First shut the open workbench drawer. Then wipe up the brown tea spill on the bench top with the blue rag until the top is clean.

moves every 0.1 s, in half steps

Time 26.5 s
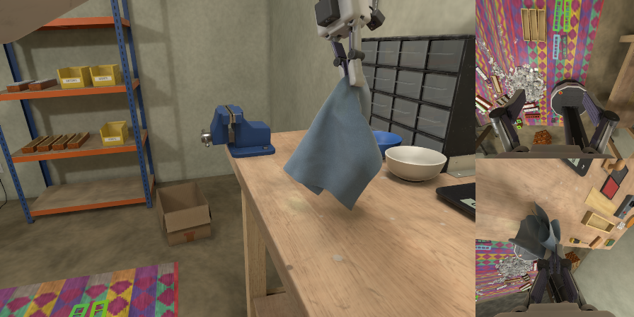C521 R546516376508589455556459428002e533452323 L306547412500600500598500518096e318450347

hold
hold
hold
hold
hold
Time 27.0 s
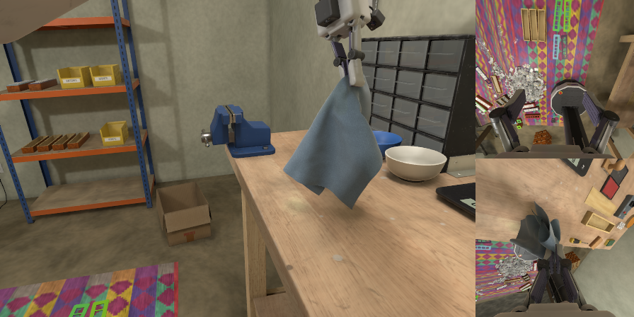C521 R546516376508589455556459428002e533452323 L306547412500600500598500518096e318450347

R504526487498500499500
R510554478494500498500
R515584471492500498500
R517596470492500498500
R515602471492500498500
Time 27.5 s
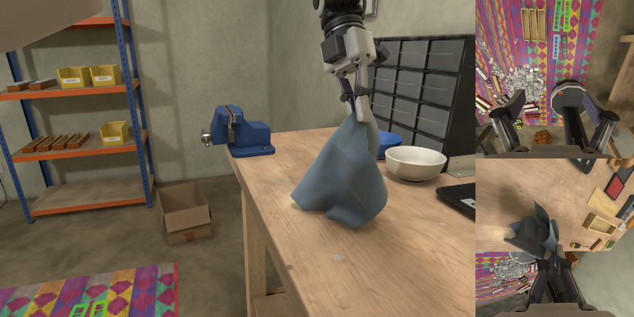C521 R549533372509587451556455430002e537460323 L306547412500600500598500518096e318450346

R512602474
R506600479 L497502497
R504598485
R501598490
R500594494504500499500
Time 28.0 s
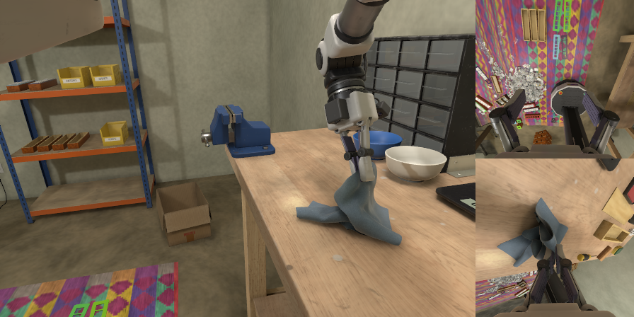C521 R550557368509585449556453432002e537468329 L306547412500600500598500518096e318450347

R499582496
R499562498
R499534498504498501500
hold
hold
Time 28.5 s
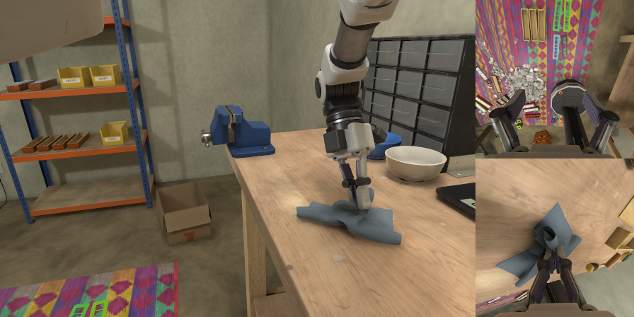C521 R551568368510586451556455431002e534471335 L306547412500600500598500518096e318450346

hold
hold
hold
R496498499
hold
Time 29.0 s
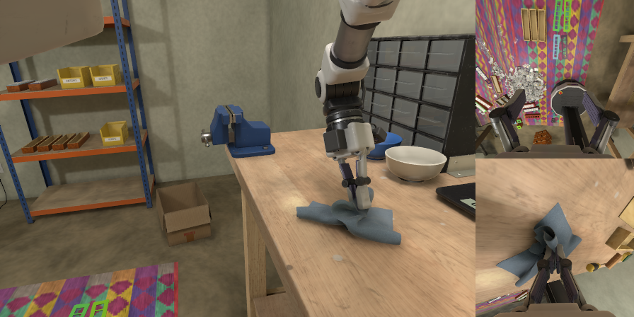C521 R550568368509587451556455431002e534471335 L306547412500600500598500518096e318450347

hold
hold
R499500498500502500540
R499498498500502500540
R499498496500500500540
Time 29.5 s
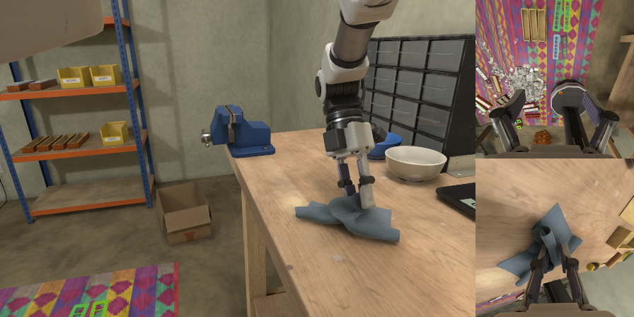C521 R550568368509587451556455430032e534471335 L306547412500600500598500518096e318450346

R499494498500500500535
R495476509
R491452524500498500500
R484434535502496501500
R478428540505492504540
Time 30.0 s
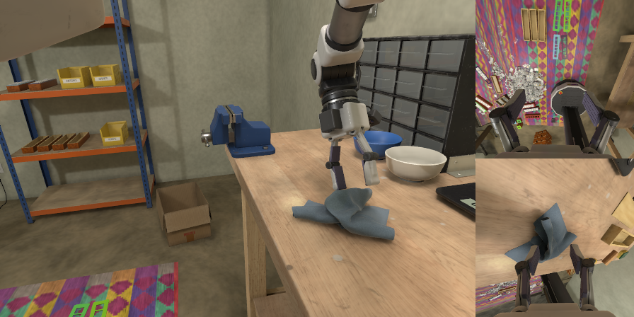C521 R548558373509587452557456431058e532467336 L306547412500600500598500518096e318450347

R467428543508484509540
R456432544511476512530
R449438541513472514500
R446446536515470515500
R447454533514470517500
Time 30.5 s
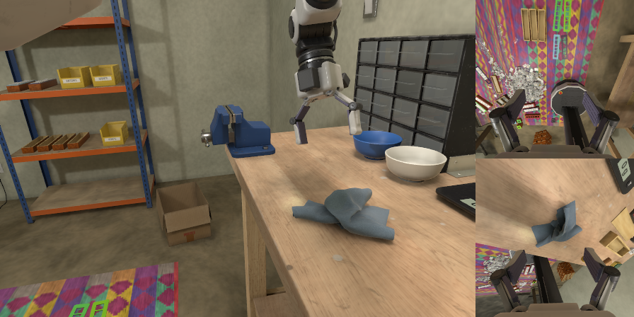C521 R538543384510592463575469441096e529456335 L306547412500600500598500518096e318450346

R447458531514470517500
R447460531514470517500
R450460529515472515500
R458466523513476512500
R468474516509482511500
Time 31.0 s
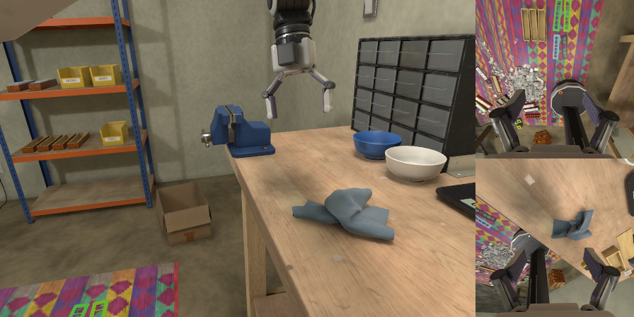C521 R527534391506596474589483457096e526448334 L306547412500600500598500518096e318450346

R481488507
R493496502
hold
hold
hold
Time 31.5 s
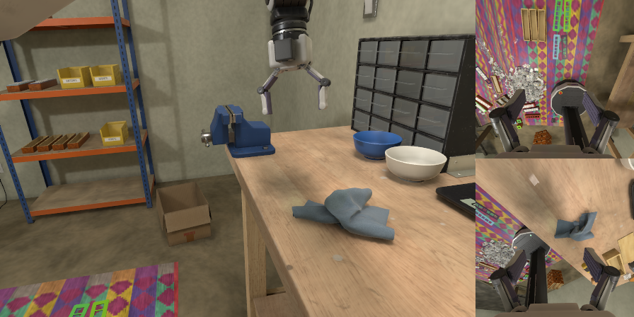C521 R525533393504597476591486460096e525447334 L306547412500600500598500518096e318450346

hold
R499500496
hold
R500500494
hold
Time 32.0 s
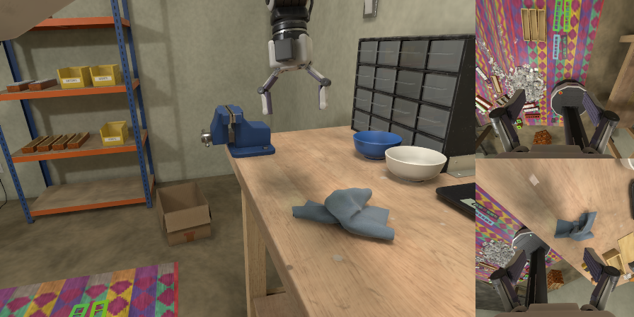C521 R525533393504597476591486460096e525447333 L306547412500600500598500518096e318450346

hold
hold
hold
hold
hold
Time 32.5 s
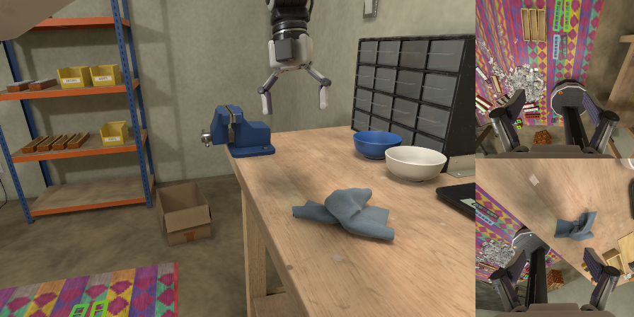C521 R525533393504597476591486460096e525447333 L306547412500600500598500518096e318450346

hold
hold
hold
hold
hold
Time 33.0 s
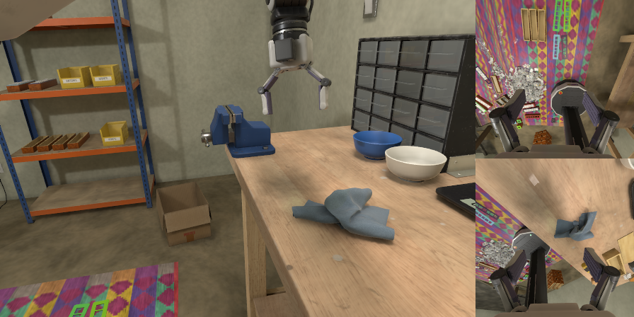C521 R525533393504597476591486460096e525447333 L306547412500600500598500518096e318450346

hold
hold
hold
hold
hold
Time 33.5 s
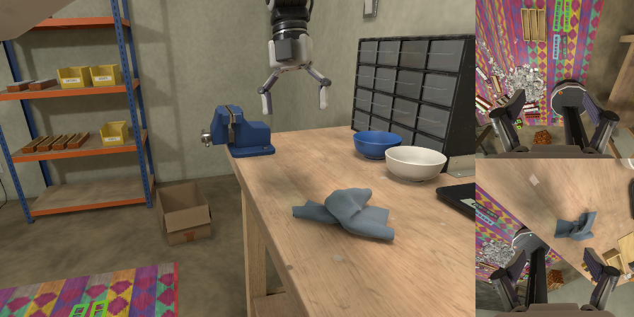C521 R525533392504597476591486460096e525447333 L306547412500600500598500518096e318450346

done
